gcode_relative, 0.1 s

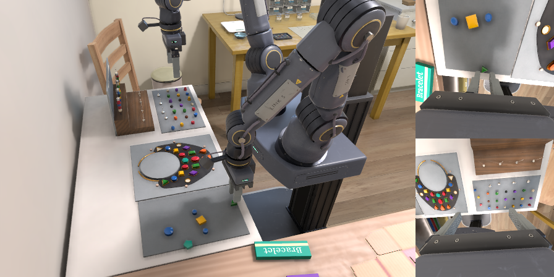R 408 -178 1035, 0 0 -100, 0 -100 0, 110. L 326 268 845, 0 0 -100, 2 -100 0, 21. Camera 555 830 1497, -21 -77 -61, -97 26 0

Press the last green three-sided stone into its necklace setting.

T2 G91 G1 X-0.8 Y0.1 Z-3.7 A0.0 B0.0 C0.0 S28.0
